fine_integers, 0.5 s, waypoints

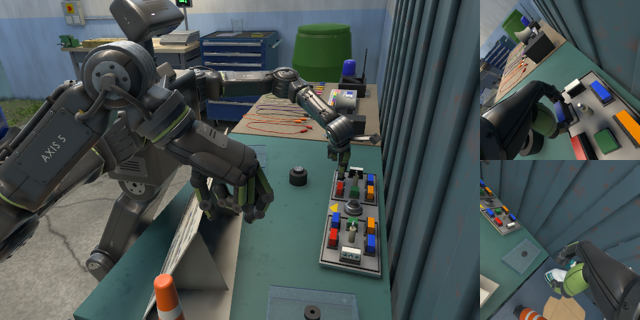R 404 -418 383, 0 0 -100, 96 26 0, 35, tips 15 22 124, 24 72 125, 7 72 125, -10 40 66, -22 39 60. L 541 279 65, 0 0 -100, -2 -100 0, 39, tips 15 -20 124, 24 -74 125, 6 -74 125, -10 -43 56, -22 -42 51. Base. Camera 543 -759 660, -30 83 -48, 95 31 -5
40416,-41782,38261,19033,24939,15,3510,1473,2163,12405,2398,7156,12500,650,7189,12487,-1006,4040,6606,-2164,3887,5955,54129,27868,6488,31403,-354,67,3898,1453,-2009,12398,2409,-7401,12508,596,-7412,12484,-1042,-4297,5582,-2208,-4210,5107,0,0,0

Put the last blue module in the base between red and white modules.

40412,-41793,38263,19024,24933,17,3572,1486,2071,12420,2390,7118,12490,652,7184,12490,-1012,4070,6590,-2139,3884,5962,54346,27883,5341,31413,-350,-87,2441,1668,-4112,11891,2319,-6339,12307,621,-6328,12193,-1063,-4328,5554,-2142,-4125,5075,5,13,1
